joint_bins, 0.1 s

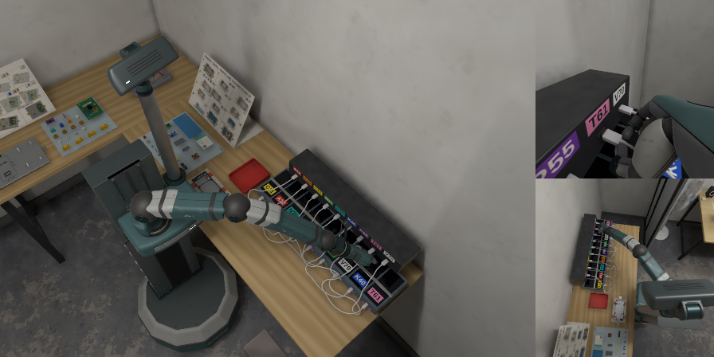R joints -43 74 50 4 53, 643 591 113, -3 63 -78, 100 6 1, 3, tips 18 33 107, 18 58 109, 6 44 63. Torso joints 711. Base. Camera 992 -143 1703, -46 34 -82, 63 78 -3

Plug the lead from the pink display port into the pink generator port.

128 127 129 128 128 1 128 130 127 128 126 127 128 128 128 128 128 128 128
